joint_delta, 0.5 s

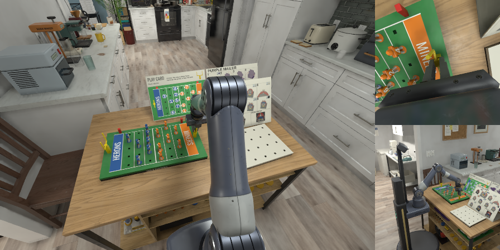R joints 7 49 74 1 47 -7, 621 -67 92, 19 -1 -98, -2 -100 0, 13. Torso joints 476. Base. Head -14 44. Camera 21 133 726, 70 -18 -69, -25 -97 0

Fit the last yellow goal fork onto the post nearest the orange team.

R501507501500491498487
